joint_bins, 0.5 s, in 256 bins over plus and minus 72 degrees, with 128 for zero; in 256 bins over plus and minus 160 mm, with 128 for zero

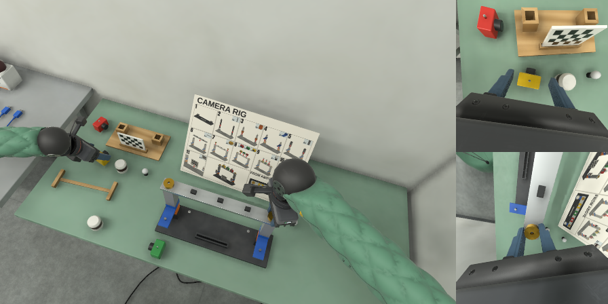R joints 107 72 -113 125 -90 82 118, 601 -397 235, 0 0 -100, 91 40 0, 28. L joints 64 59 -88 119 44 -59 54, 714 237 60, 48 -14 -87, -27 -96 0, 72. Torso joints 728. Base. Camera 271 -311 978, 54 10 -83, 29 -95 8

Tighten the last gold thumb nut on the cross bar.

128 128 128 128 128 128 117 90 128 128 128 128 128 128 128 167 128 128 128 128
